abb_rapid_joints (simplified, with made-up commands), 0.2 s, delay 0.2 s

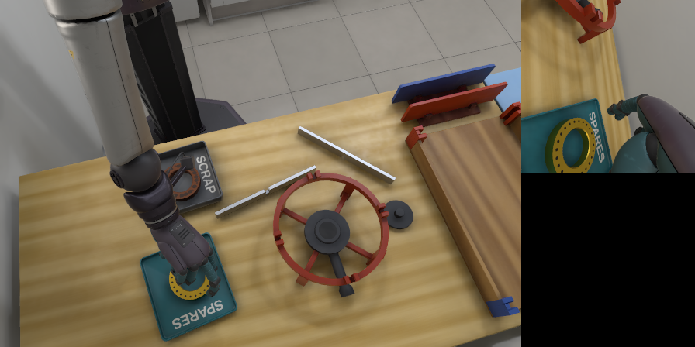R joints 31 64 -1 90 -45 -23 -11, 599 -272 76, 17 -39 -90, 94 34 2, 96, tips 16 -12 123, 23 106 124, 6 106 125, -10 41 66, -21 39 59. Torso joints 871. Camera 783 -243 807, -33 25 -91, 61 79 0
MoveAbsJ [30.7,63.6,-0.7,90.2,-44.7,-23.1,-10.5], v10, fine, tool0;
g_MoveTo 96.0;
Set_thumb [15.5,-11.7,122.8];
Set_index [23.4,105.8,124.3];
Set_middle [5.9,106.5,125.4];
Set_ring [-9.9,40.6,65.7];
Set_little [-21.0,39.1,59.4];
Set_torso [870.7];

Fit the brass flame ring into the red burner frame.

MoveAbsJ [29.4,69.7,-2.5,86.9,-41.3,-26.0,-12.8], v150, fine, tool0;
Set_thumb [15.4,-12.1,123.8];
Set_index [23.3,105.7,124.3];
Set_middle [5.9,106.6,125.4];
Set_ring [-9.9,40.7,65.6];
Set_little [-21.4,39.5,59.1];
